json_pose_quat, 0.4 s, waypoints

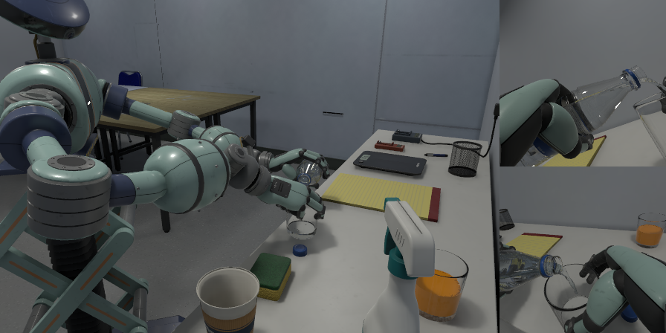R 589 -318 65, 40 48 -78, 78 -63 1, 68, tips 15 8 125, 24 93 125, 6 90 125, -10 43 56. L 679 -221 86, 63 -53 -57, -55 21 -81, 21, tips 17 -34 122, 20 -75 124, 4 -64 124, -13 -70 121. Camera 307 -1018 451, 22 91 -35, 97 -24 -2
{"right": {"position": [0.589, -0.318, 0.065], "rotation": [0.136, -0.852, -0.408, -0.299], "gripper": 0.068, "thumb": [0.015, 0.008, 0.125], "index": [0.024, 0.093, 0.125], "middle": [0.006, 0.090, 0.125], "ring": [-0.010, 0.043, 0.056]}, "left": {"position": [0.679, -0.221, 0.086], "rotation": [0.152, -0.450, 0.762, -0.439], "gripper": 0.021, "thumb": [0.017, -0.034, 0.122], "index": [0.020, -0.075, 0.124], "middle": [0.004, -0.064, 0.124], "ring": [-0.013, -0.070, 0.121]}}

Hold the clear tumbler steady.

{"right": {"gripper": 0.054, "thumb": [0.015, 0.025, 0.124], "index": [0.023, 0.085, 0.127], "middle": [0.006, 0.081, 0.125], "ring": [-0.010, 0.042, 0.056]}, "left": {"position": [0.679, -0.221, 0.088], "rotation": [0.159, -0.448, 0.767, -0.432], "gripper": 0.006, "thumb": [0.018, -0.052, 0.116], "index": [0.020, -0.069, 0.124], "middle": [0.004, -0.060, 0.123], "ring": [-0.013, -0.068, 0.121]}}
